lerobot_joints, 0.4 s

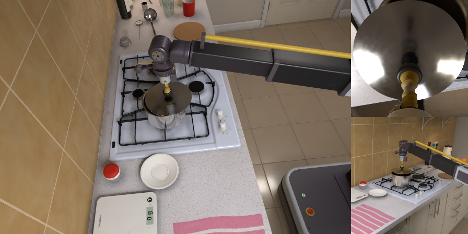R joints 13 98 204 223 0 -98 -13, 925 -209 1116, 0 0 -100, 0 -100 0, 0. Torso joints 690. Camera 880 458 1810, 3 -61 -79, -99 7 -9
{"j1.pos": 13.5, "j2.pos": 97.6, "j3.pos": 204.5, "j4.pos": 223.4, "j5.pos": 0.1, "j6.pos": -97.7, "j7.pos": -13.5, "grip.pos": 0, "t1.pos": 690.4}

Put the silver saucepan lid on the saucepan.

{"j1.pos": 14.7, "j2.pos": 97.4, "j3.pos": 217.0, "j4.pos": 235.8, "j5.pos": 0.0, "j6.pos": -97.3, "j7.pos": -14.7, "grip.pos": 0, "t1.pos": 690.5}
